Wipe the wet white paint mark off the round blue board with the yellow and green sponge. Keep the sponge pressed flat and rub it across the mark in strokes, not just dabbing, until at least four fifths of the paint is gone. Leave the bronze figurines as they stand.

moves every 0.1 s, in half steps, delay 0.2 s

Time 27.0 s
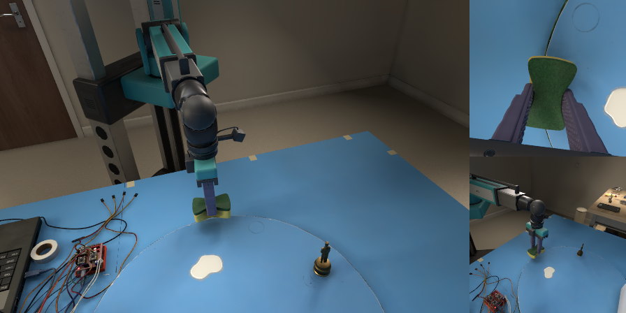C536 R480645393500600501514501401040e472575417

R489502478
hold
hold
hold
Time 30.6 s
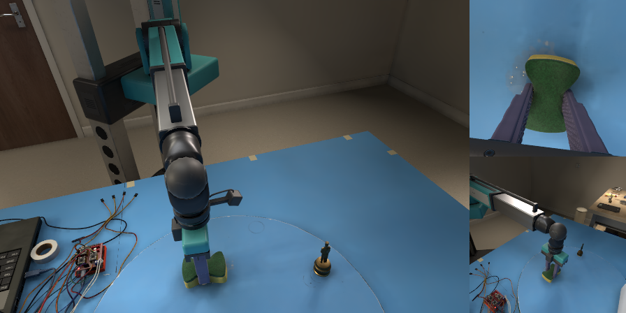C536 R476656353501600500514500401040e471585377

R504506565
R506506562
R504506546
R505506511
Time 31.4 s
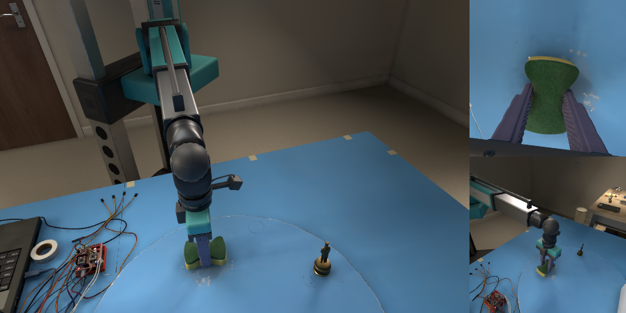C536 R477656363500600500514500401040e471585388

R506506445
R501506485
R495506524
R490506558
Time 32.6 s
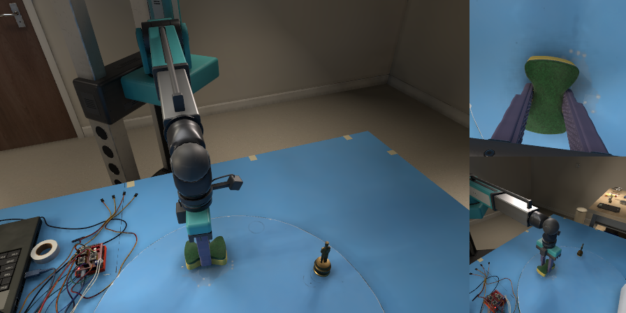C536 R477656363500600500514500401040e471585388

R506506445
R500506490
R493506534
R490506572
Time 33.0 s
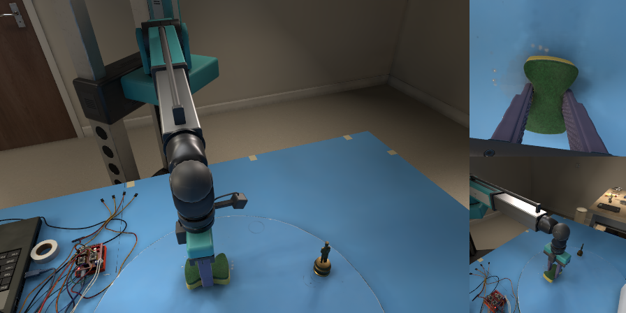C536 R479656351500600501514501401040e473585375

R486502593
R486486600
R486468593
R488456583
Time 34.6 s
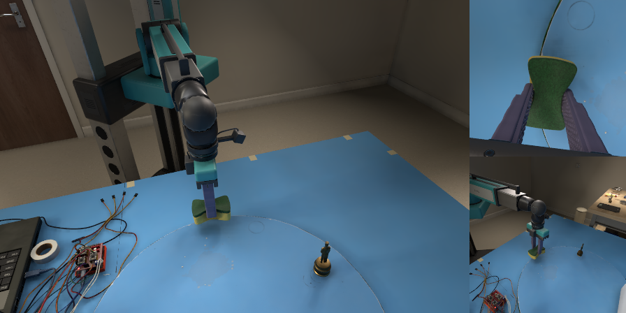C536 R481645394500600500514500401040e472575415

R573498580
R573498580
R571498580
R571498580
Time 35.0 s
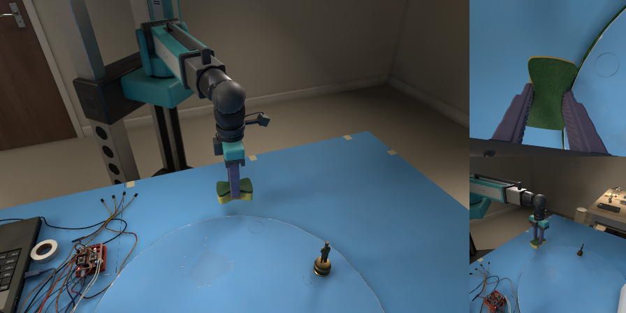C536 R495645409500600500514500401040e484575431

R573498580
R574498582
R572500582
R571502580
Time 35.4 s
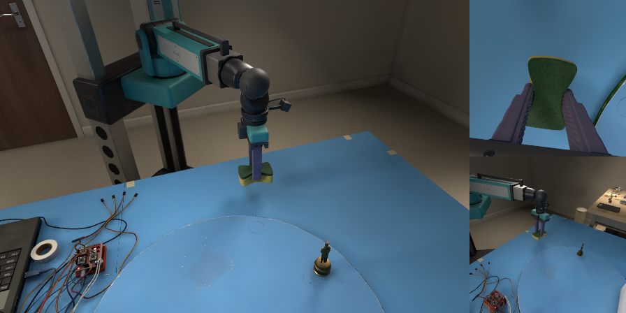C536 R512644428499600500514500401040e496574447

R571506580
R571512578
R568524575
R561536568
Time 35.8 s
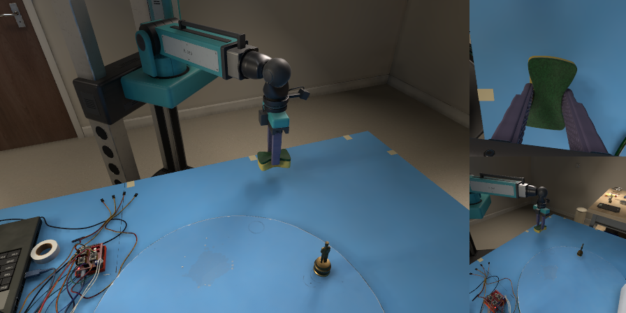C536 R527645445499600500514500401040e509575461

R544544551
R530546532
R516538517
R506526507
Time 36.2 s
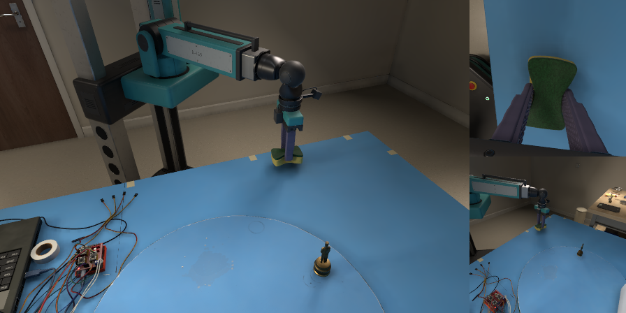C536 R538653458499600500514500401040e519580473

R500512502
R500504500
hold
hold
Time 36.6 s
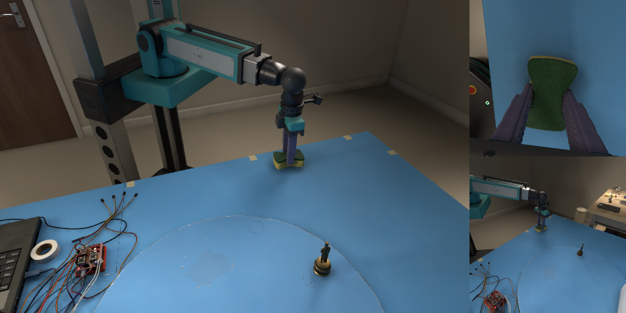C536 R540658459500600500514500401040e520585474

R500502500500500500540
R500502500500500500540
R500500500500500500540
R500500500500500500540
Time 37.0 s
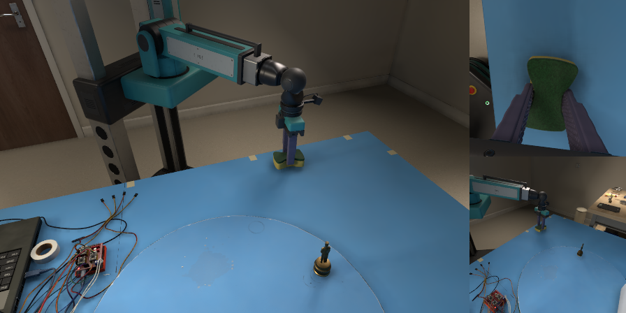C536 R540658459500600500514500401040e520585474

R500500500500500500536
hold
hold
hold
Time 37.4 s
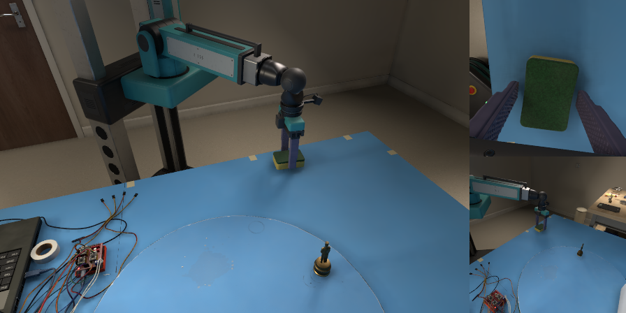C536 R540658459500600500514500401081e520585475

R500488500500500500515
R500468500
R502440500
R500414500
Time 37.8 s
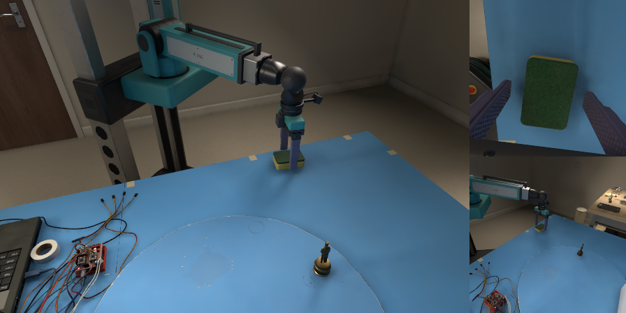C536 R540656459500600500514500401101e520585475

R500400500
R500396500
R500406500
R500426500
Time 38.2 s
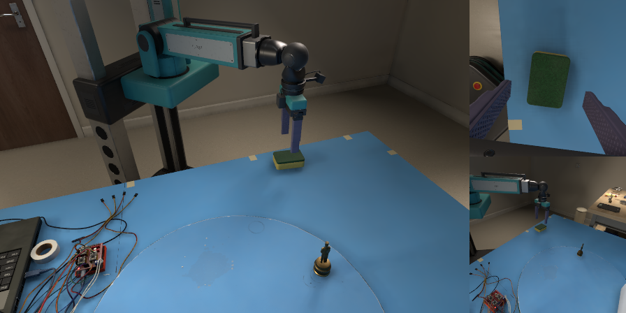C536 R540640459500600500514500401101e520571475

R500454500
hold
R500496500
hold
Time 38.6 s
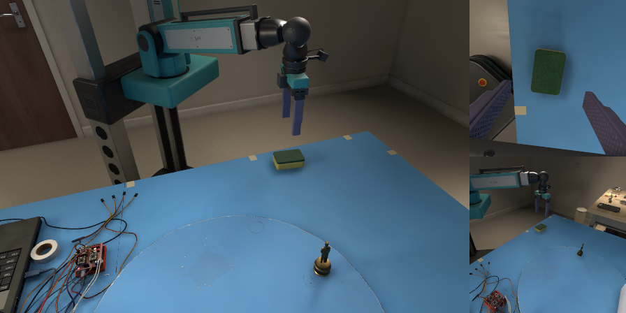C536 R540624459500600500514500401101e520558475

hold
hold
hold
hold
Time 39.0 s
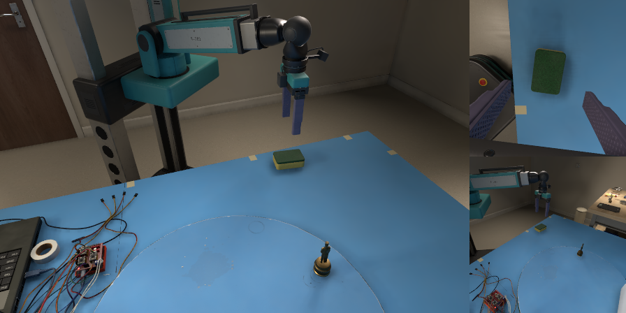C536 R540624459500600500514500401101e520558474

hold
hold
hold
hold
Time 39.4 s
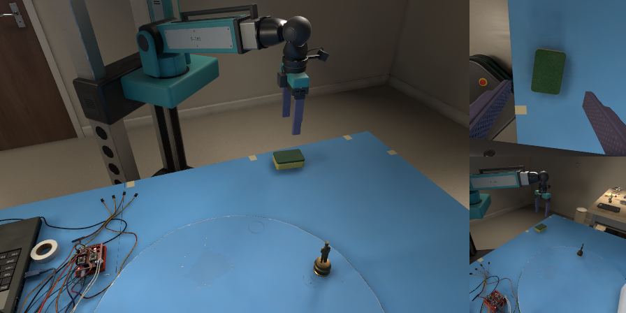C536 R540624459500600500514500401101e520558474

hold
hold
hold
hold
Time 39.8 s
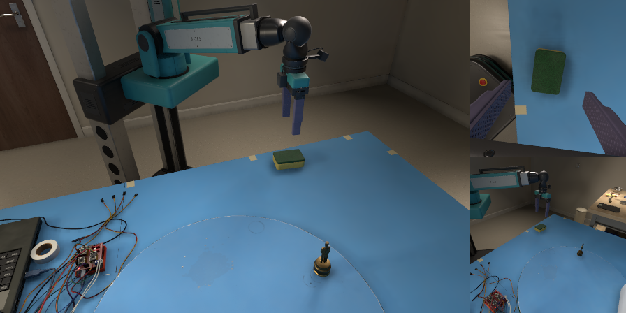C536 R540624459500600500514500401101e520558474

hold
hold
hold
hold
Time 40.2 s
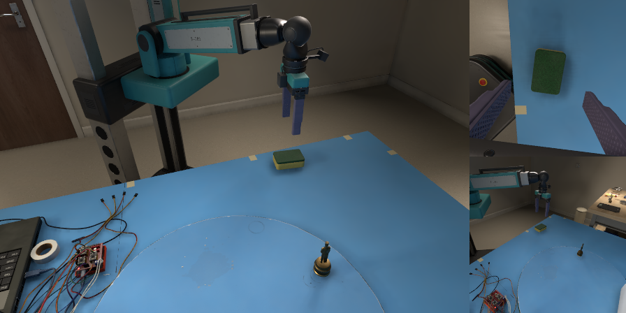C536 R540624459500600500514500401101e520558474

done
